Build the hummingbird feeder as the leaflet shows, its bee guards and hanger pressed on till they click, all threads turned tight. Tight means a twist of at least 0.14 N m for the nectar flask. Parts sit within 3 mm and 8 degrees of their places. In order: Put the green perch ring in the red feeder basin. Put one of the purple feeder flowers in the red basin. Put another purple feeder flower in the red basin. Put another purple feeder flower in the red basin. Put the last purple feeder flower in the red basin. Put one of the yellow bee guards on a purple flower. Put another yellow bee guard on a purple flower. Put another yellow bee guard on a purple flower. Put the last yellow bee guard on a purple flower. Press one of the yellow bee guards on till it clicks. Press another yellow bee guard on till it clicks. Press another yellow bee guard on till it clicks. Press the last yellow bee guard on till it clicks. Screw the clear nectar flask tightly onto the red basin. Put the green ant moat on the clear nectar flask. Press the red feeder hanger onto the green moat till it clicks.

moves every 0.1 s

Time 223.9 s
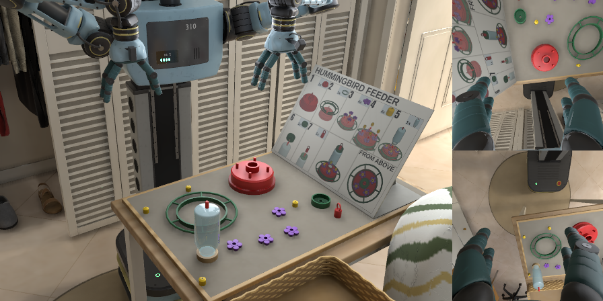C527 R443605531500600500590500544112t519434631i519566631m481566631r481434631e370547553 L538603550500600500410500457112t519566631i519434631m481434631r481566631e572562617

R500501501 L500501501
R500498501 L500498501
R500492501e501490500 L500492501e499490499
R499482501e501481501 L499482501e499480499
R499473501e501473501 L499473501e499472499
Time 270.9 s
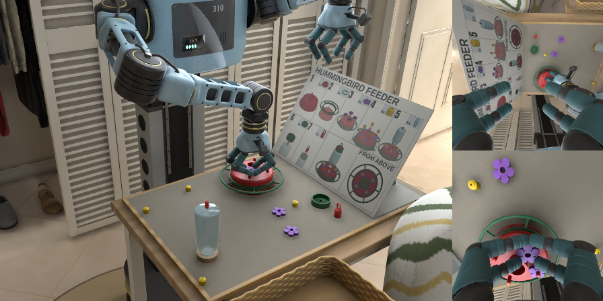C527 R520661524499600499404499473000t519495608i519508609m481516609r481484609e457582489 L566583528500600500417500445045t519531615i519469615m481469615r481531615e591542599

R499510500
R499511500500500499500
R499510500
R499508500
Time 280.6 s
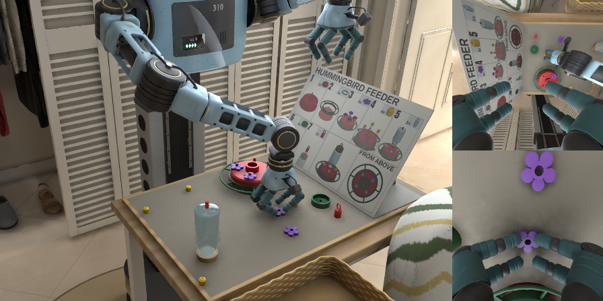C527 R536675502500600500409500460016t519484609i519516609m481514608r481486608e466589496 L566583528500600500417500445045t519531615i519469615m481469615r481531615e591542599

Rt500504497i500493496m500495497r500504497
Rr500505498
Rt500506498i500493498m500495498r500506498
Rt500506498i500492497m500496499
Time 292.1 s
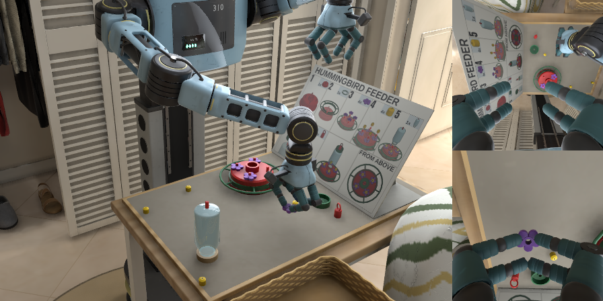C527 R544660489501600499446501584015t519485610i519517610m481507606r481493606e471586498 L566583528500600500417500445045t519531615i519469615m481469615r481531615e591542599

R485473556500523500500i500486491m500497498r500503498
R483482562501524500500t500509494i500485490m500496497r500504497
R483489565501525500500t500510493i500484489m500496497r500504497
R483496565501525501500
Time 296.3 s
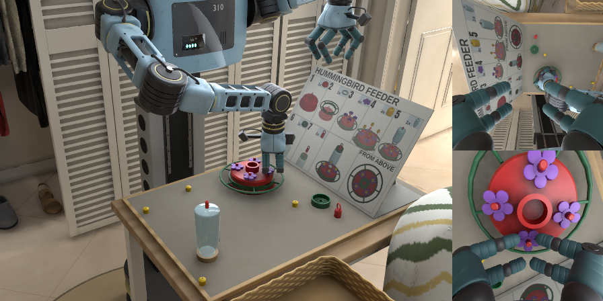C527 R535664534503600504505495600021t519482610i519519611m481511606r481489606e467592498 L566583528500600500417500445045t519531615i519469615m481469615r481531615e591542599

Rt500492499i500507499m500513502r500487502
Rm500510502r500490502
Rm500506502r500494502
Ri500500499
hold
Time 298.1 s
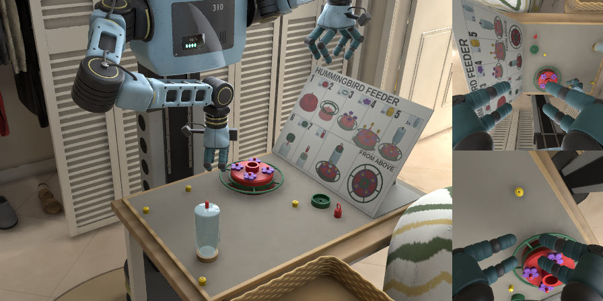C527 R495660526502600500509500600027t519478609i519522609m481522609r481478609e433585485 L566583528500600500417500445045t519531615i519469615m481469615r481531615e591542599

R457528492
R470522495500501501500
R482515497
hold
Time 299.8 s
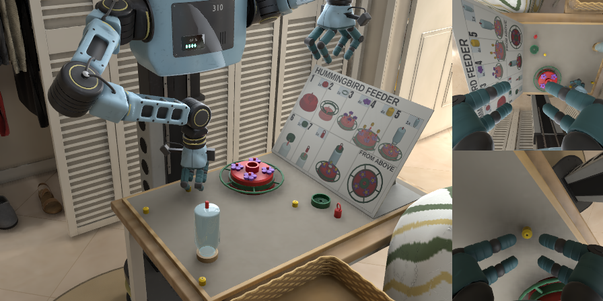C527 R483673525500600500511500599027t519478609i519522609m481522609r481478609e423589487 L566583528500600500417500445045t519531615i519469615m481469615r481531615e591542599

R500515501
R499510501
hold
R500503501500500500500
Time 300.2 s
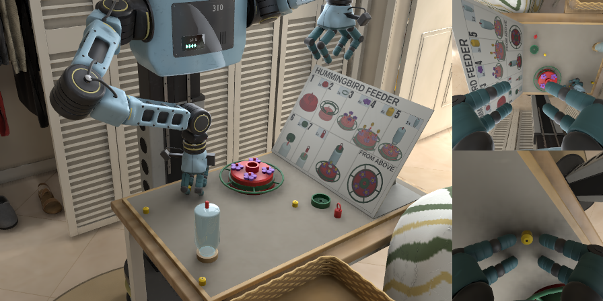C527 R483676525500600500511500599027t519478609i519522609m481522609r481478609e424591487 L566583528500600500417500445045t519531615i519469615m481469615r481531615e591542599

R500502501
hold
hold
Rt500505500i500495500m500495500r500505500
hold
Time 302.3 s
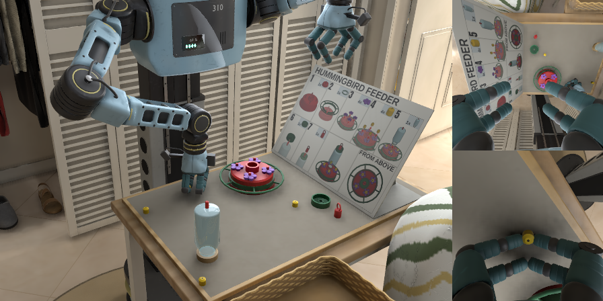C527 R483676525500600500511500599009t519488609i519514609m481508606r481492606e424591487 L566583528500600500417500445045t519531615i519469615m481469615r481531615e591542599

R501481501
R509470503500499500500e506484495
R519464505500497501500e518482494
R534463508500496500500i500493495m500499499r500501499e535484496
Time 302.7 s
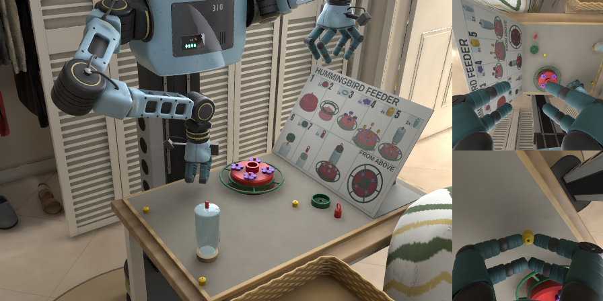C527 R486666525500600500510500600009t519488609i519514609m481508606r481492606e425587486 L565582528500600500417500445045t519531615i519469615m481469615r481531615e591542599

R546465511500495501500t500505497i500492494m500498498r500502498
R555469513500495500500i500491494m500496498r500503498
R559474515500494500500t500503499i500495497m500500501r500499501
R562480516500494500500
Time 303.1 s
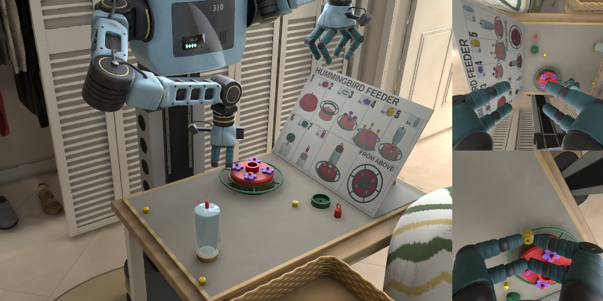C527 R504657528499600500504500600009t519488609i519513608m481507606r481493606e441585486 L566583528500600500417500445045t519531615i519469615m481469615r481531615e591542599

R564486517500494500500t500503498
R565495516500495499500t500505497i500493496m500499499r500501499
R564503516500495499500t500505496i500492495m500498498r500502498
R557512514500495499500t500506496i500491494m500497497r500504497
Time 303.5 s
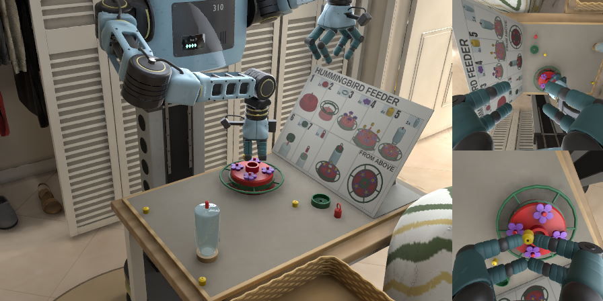C527 R524655533499600500498500600009t519488609i519513608m481507605r481493605e460586491 L566583528500600500417500445045t519531615i519469615m481469615r481531615e591542599

R548517512500495499500i500490493m500496497r500504497
R534518509t500507495i500489493m500496497r500504497
R523516506m500496497r500504497
R512512503t500508495i500488492m500495497r500505497
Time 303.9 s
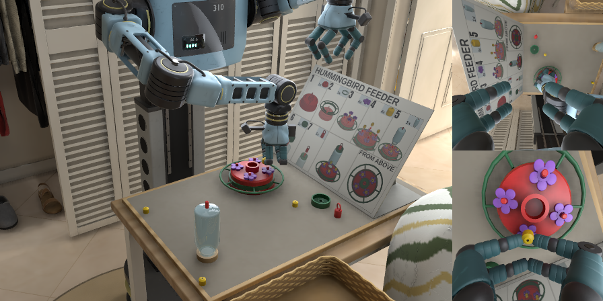C527 R536660535499600500495500600008t519488608i519513608m481506605r481494605e470588499 L566583528500600500417500445045t519531615i519469615m481469615r481531615e591542599

R505507501499499499500
R501504500t500506497i500492495m500498499r500502499
Rt500504499i500495498m500501502r500499502
R499501500500500499500m500501501r500499501
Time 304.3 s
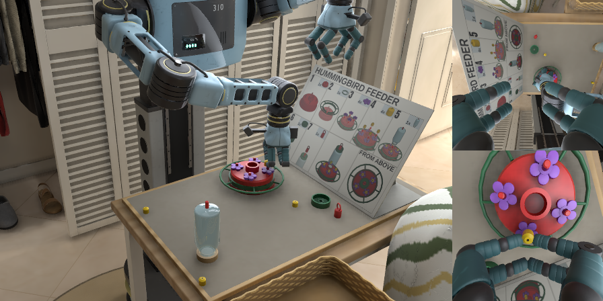C527 R537661535499600499494501600009t519488609i519513609m481507606r481493606e472589500 L566583528500600500417500445045t519531615i519469615m481469615r481531615e591542599

R499501500t500504498i500494497
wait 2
Ri500494496
hold
R498501499m500501500
hold
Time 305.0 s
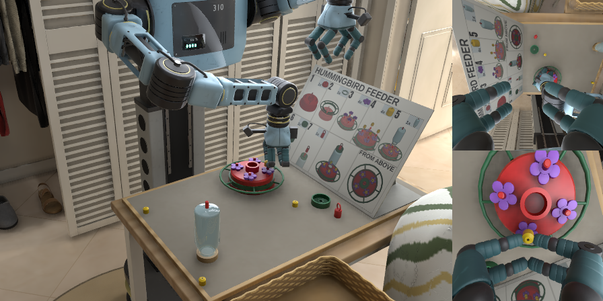C527 R537661535500600500494500600009t519488610i519513609m481507606r481493606e471589500 L566583528500600500417500445045t519531615i519469615m481469615r481531615e591542599

hold
hold
hold
R500499500
R502497500
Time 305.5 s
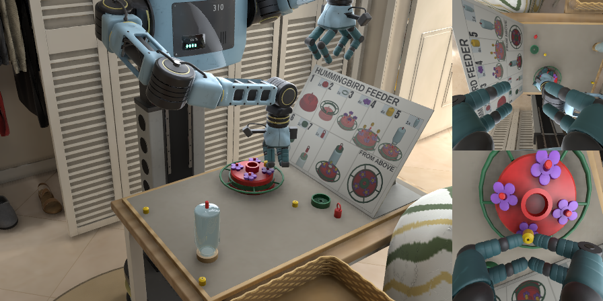C527 R537661535500600500494500600009t519488610i519513609m481508606r481493606e471589500 L566583528500600500417500445045t519531615i519469615m481469615r481531615e591542599

R502498500
R501501500
R500504500
R499505500
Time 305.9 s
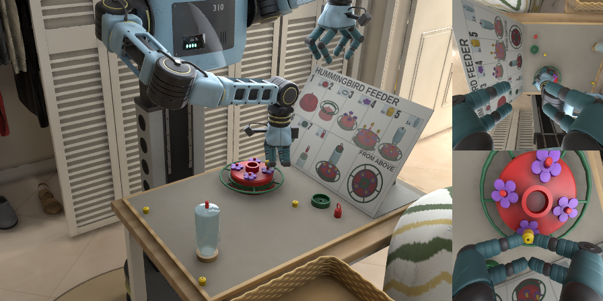C527 R537661535500600500494500600009t519488610i519513609m481508606r481493606e472589500 L566583528500600500417500445045t519531615i519469615m481469615r481531615e591542599

R499506500
R499506500
R499506500
R499506500
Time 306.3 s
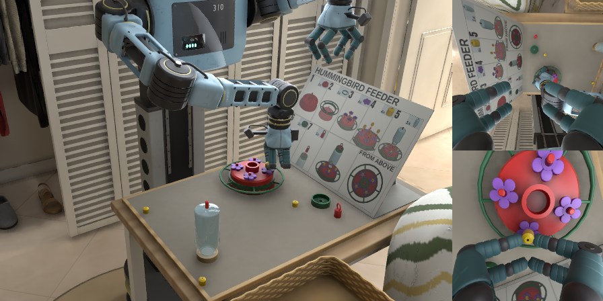C527 R537662535500600500494500600009t519488609i519513609m481508606r481493606e472590500 L566583528500600500417500445045t519531615i519469615m481469615r481531615e591542599

Rm500499499
Rm500499500
hold
hold
Rt500502499i500497499
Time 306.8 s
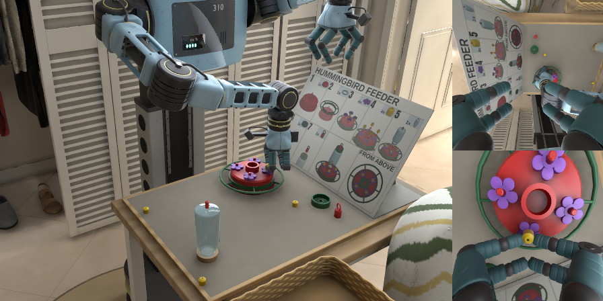C527 R537663535500600500494500600009t519488609i519513609m481508607r481493606e472590501 L566583528500600500417500445045t519531615i519469615m481469615r481531615e591542599

Rt500501500i500501500
Rt500498500i500502500m500503500r500498500
Rt500495500i500504499m500505500r500495500
Rt500489499i500509499m500512501r500488501
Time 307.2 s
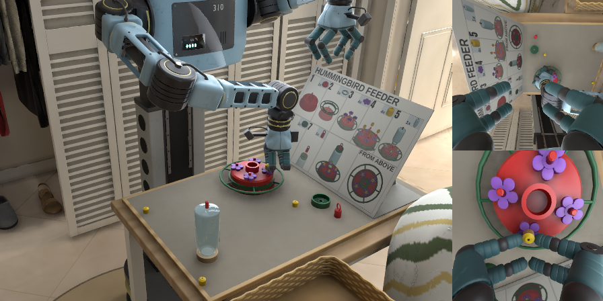C527 R537663534500600500494500600012t519487610i519516609m481509607r481492606e472590501 L566583528500600500417500445045t519531615i519469615m481469615r481531615e591542599

Ri500509500m500511502r500488502
Rt500495500i500504500m500509502
Rt500499500r500495502
Rr500497501
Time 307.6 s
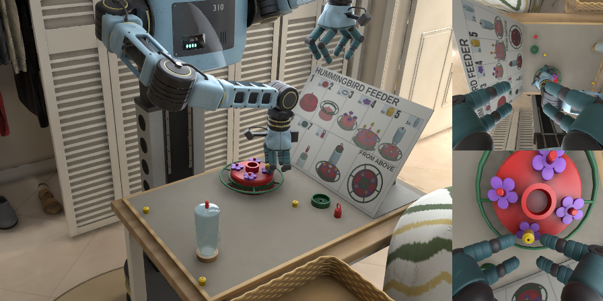C527 R537663535500600500494500600029t519478609i519523609m481521609r481479608e472590501 L566583528500600500417500445045t519531615i519469615m481469615r481531615e591542599

hold
hold
R498491501m500501500
R496482500500499500500
R487476495500496500500
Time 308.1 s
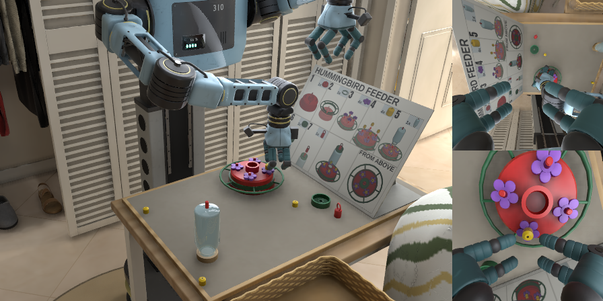C527 R537660535500600500494500600028t519478609i519523609m481522609r481478609e472589500 L566583528500600500417500445045t519531615i519469615m481469615r481531615e591542599

R474476489500493500500
R457480481500489500500e466480471
R444486476500486500500
R435492472500484500500
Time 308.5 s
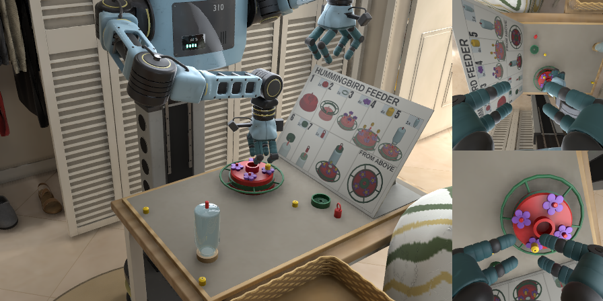C527 R524654529501600499482501598028t519478609i519522609m481522609r481478609e462584492 L566583528500600500417500445045t519531615i519469615m481469615r481531615e591542599

R431498471500484501500
R430502471500483501500
R430505471500483501500
R430508471501483501500
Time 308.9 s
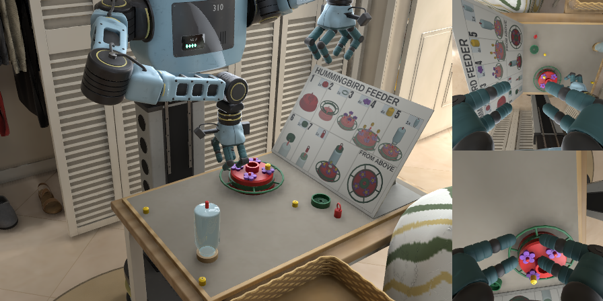C527 R503654520501600499464501593028t519478609i519522609m481522609r481478609e441581485 L566583528500600500417500445045t519531615i519469615m481469615r481531615e591542599

R430510471500483501500
R431513471500483501500e425487503
R432516471500484501500
R433519472500484501500
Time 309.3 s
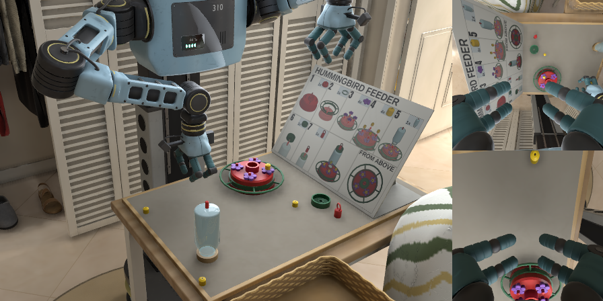C527 R481658512501600500448500586028t519478609i519522609m481522609r481478609e416578486 L566583528500600500417500445045t519531615i519469615m481469615r481531615e591542599

R434522473500484501500
R439524475500485501500
R447524479500486501500
R459521484499489501500
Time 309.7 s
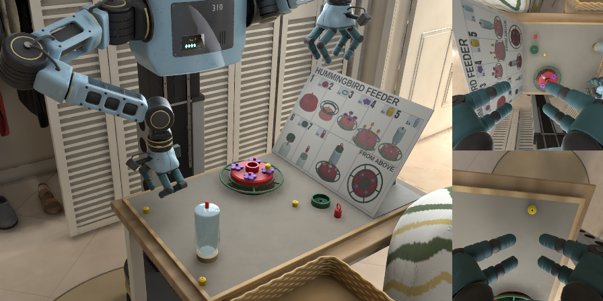C527 R462665504500600501435500576028t519478609i519522609m481522609r481478609e396576494 L565582528500600500417500445045t519531615i519469615m481469615r481531615e591542599

R471516488499492501500
R483510493
R492506497
R497503500500499500500
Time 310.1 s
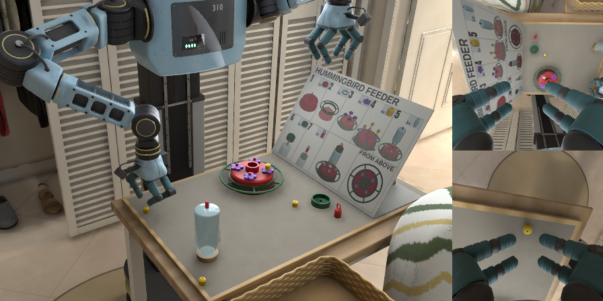C527 R456668502500600500431500572028t519478609i519522609m481522609r481478609e390576498 L566583528500600500417500445045t519531615i519469615m481469615r481531615e591542599

hold
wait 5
R501501501
hold
hold
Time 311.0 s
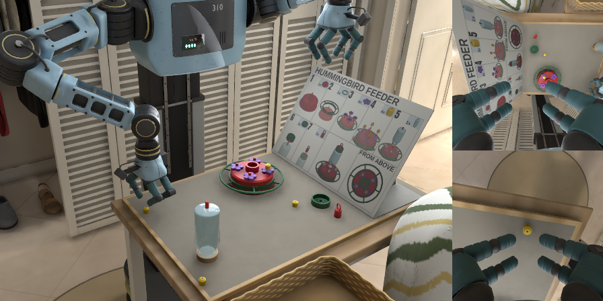C527 R456668502500600500431500572028t519478609i519522609m481522609r481478609e390576498 L565583528500600500417500445045t519531615i519469615m481469615r481531615e591542599

hold
R500510502
R501518502
R501522502
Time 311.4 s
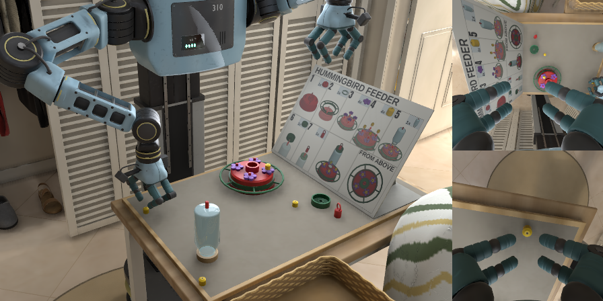C527 R457671502500600500431500572028t519478609i519522609m481522609r481478609e391577497 L565583528500600500417500445045t519531615i519469615m481469615r481531615e591542599

R501520501
R500515501
R500510501
hold
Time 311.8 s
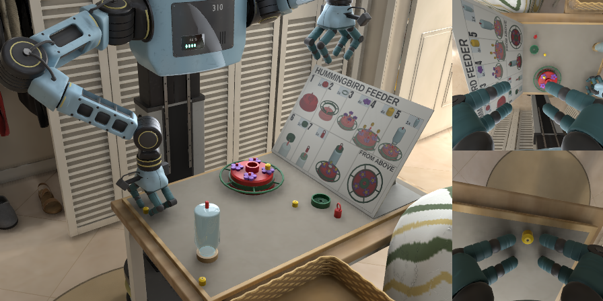C527 R457675502500600500431500572028t519478609i519522609m481522609r481478609e394579496 L566583528500600500417500445045t519531615i519469615m481469615r481531615e591542599

hold
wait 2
Rt500505500i500495500m500495500r500505500
hold
Rt500505500i500495500
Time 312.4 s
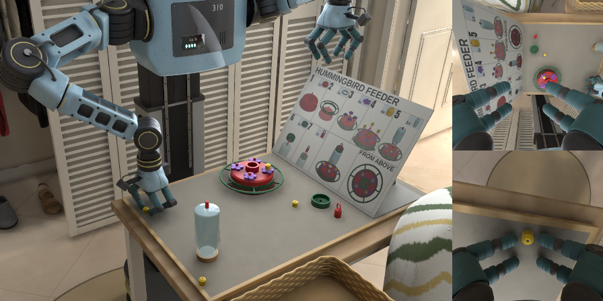C527 R457676502500600500431500572022t519481609i519519609m481519609r481481609e394579496 L566583528500600500417500445045t519531615i519469615m481469615r481531615e591542599

Rt500505500i500495500m500495500r500505500
Rt500505500i500495500m500495500r500505500
Rt500505500i500495500m500495500r500505500
Rt500505500i500495500m500495500r500505500
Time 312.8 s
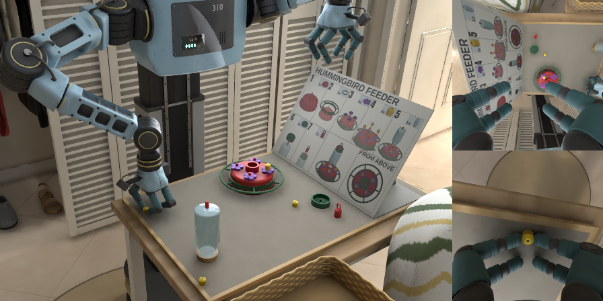C527 R457676502500600500431500572012t519487610i519515609m481514609r481486609e394579496 L566583528500600500417500445045t519531615i519469615m481469615r481531615e591542599

Rt500501499i500498499m500499500r500501500
Rt500504496i500494495m500496496r500504496
Rt500506494i500489491m500492493r500508493
Rt500507494i500488491m500491493r500509493
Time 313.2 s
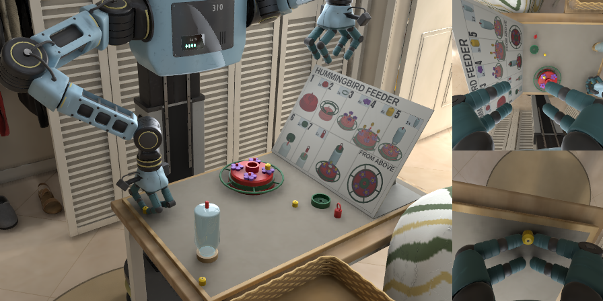C527 R457676502500600500431500572009t519488608i519513608m481509606r481491606e394579496 L566583528500600500417500445045t519531615i519469615m481469615r481531615e591542599

Rt500508495i500488492
Rm500496498r500504498
Rt500506497i500490494m500498500r500502500
Rt500504499i500493497m500501502r500499502
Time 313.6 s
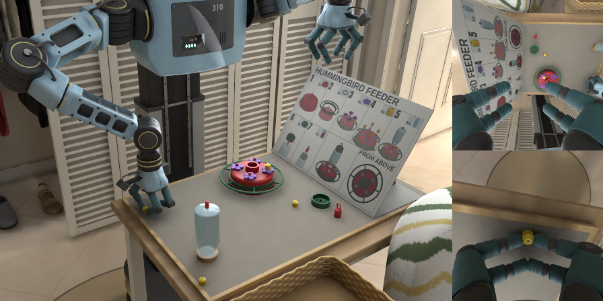C527 R457676502500600500431500572008t519488608i519513608m481506604r481494604e394579496 L566583528500600500417500445045t519531615i519469615m481469615r481531615e591542599

Rt500503499i500495497m500502502r500498502
Ri500494497
R500496501e498494500
R500487501
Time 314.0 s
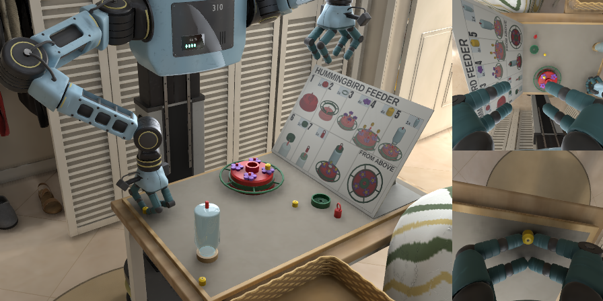C527 R457675502500600500431500572009t519488609i519514609m481508606r481492606e394579496 L566583528500600500417500445045t519531615i519469615m481469615r481531615e591542599

R503474504499497500500
R509464509499491500500
R520459518500484500500i500493495m500499499r500501499
R532459527500479500500t500505497i500492495m500498499r500502499
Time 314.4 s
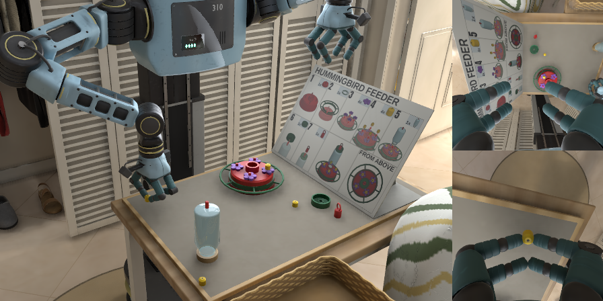C527 R459666504500600500426501567009t519488609i519514609m481508606r481492606e392576496 L565583528500600500417500445045t519531615i519469615m481469615r481531615e591542599

R542464535500475500500t500506496i500491494m500497498r500503498e544493477
R549471541500474501500i500490493m500496498r500504498
R552478544500474501500t500507495i500489492m500496497r500504497
R554483546500474500500i500488491m500495496r500505496
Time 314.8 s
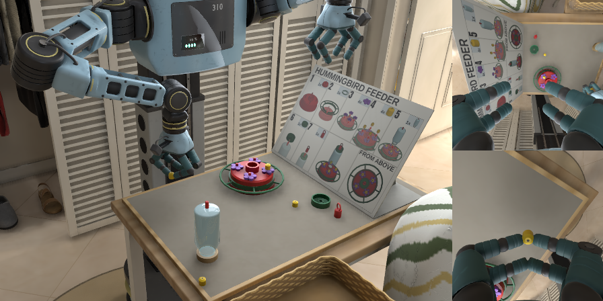C527 R474655515500600499410500544009t519488609i519513609m481506605r481494605e408575488 L566583528500600500417500445045t519531615i519469615m481469615r481531615e591542599

R554488547500474500500t500507495
R555493548501474500500m500496497r500504497e585504495
R556498548501474499500e584503503
R556502548501474499500
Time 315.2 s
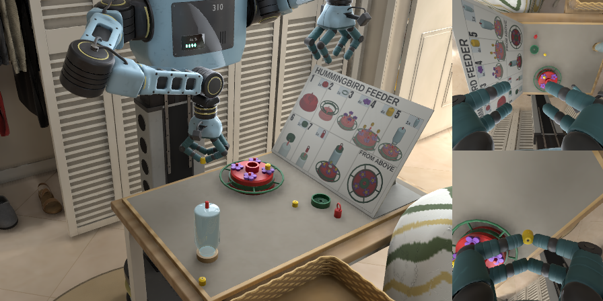C527 R492652529499600499402499518008t519488608i519513608m481506605r481494605e435576484 L566583528500600500417500445045t519531615i519469615m481469615r481531615e591542599

R556507547501474499500
R556511547501474499500
R552516544501475499500
R547519541500477499500
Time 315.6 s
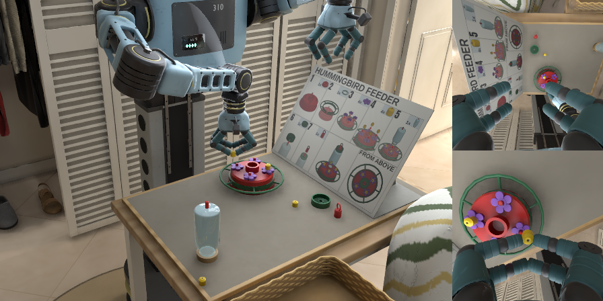C527 R510655542499600499401499489008t519488608i519513608m481506605r481494605e459580490 L566583528500600500417500445045t519531615i519469615m481469615r481531615e591542599

R539520533500480499500
R529518524500485499500
R518514515501490498500
R509509508
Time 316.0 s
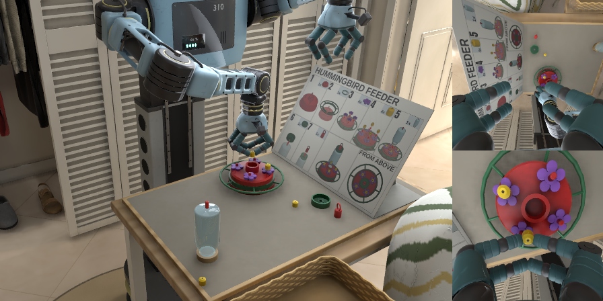C527 R521660551499600499404499471008t519488608i519513608m481506605r481494605e472584498 L566583528500600500417500445045t519531615i519469615m481469615r481531615e591542599

hold
Rt500505498i500491495m500499500r500501500
Rt500503499i500494497m500502501r500498501
hold
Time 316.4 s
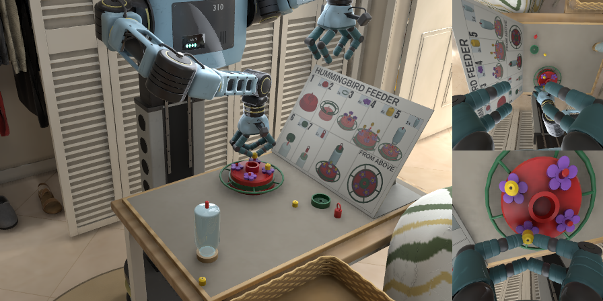C527 R522661552500600500405500469009t519488609i519513609m481507606r481493606e472585499 L566583528500600500417500445045t519531615i519469615m481469615r481531615e591542599

Ri500494496
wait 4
R498501499
hold
hold
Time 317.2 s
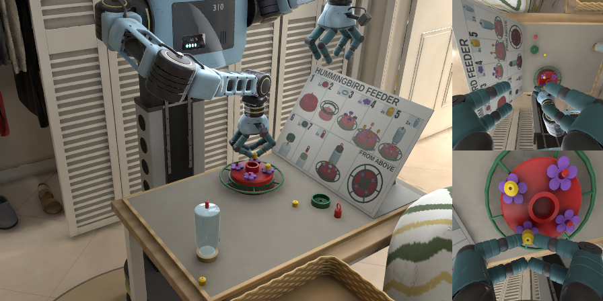C527 R522661552500600500405500469009t519488609i519513609m481508606r481492606e472585498 L566583528500600500417500445045t519531615i519469615m481469615r481531615e591542599

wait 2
R499500501
R500499502
R500501503
R499503502
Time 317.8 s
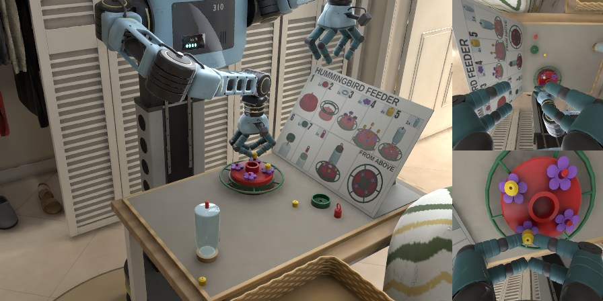C527 R522661552500600500405500469009t519488609i519513609m481508606r481492606e472585499 L566583528500600500417500445045t519531615i519469615m481469615r481531615e591542599

R499506501
R499507501
R499507500
R499506500
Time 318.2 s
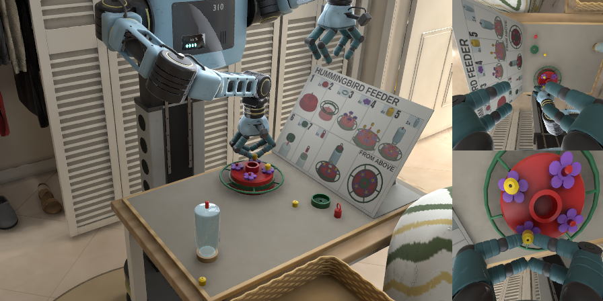C527 R522662552500600500405500469009t519488609i519513609m481508606r481492606e472585499 L566583528500600500417500445045t519531615i519469615m481469615r481531615e591542599

R499504500
hold
hold
Rt500503498i500495497
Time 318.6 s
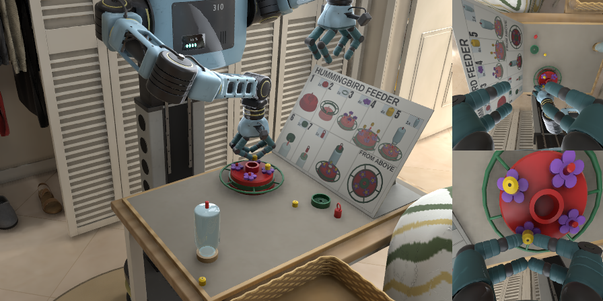C527 R522663552500600500405500469009t519488609i519513609m481508606r481492606e472586499 L566583528500600500417500445045t519531615i519469615m481469615r481531615e591542599

Rt500501499i500498499
Rt500499500i500501500m500501500r500499500
Rt500497500i500503500m500503500r500497500
Rt500495500i500505500m500506500r500494500
Rt500490500i500510500m500511502r500488502
Rt500492500i500507500m500511503
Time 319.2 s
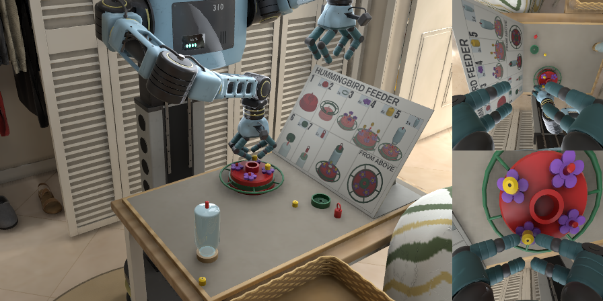C527 R522663552500600500405500469017t519483609i519517609m481512606r481488606e472586499 L566583528500600500417500445045t519531615i519469615m481469615r481531615e591542599

Rt500496500i500503500r500492502
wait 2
Rr500498501
Rm500501500r500499501
hold
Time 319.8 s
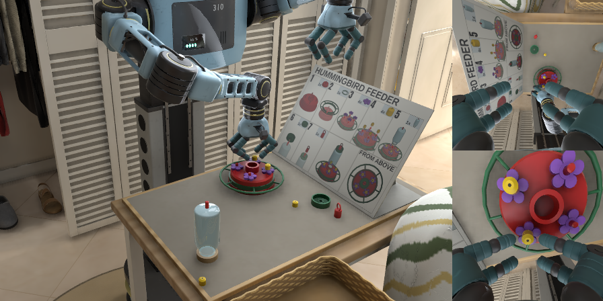C527 R522663552500600500405500469028t519478610i519522609m481522609r481478609e472586499 L566583528500600500417500445045t519531615i519469615m481469615r481531615e591542599

hold
R499492500
R500482499500499500500
R505474490500494500500
R511473479500489500500
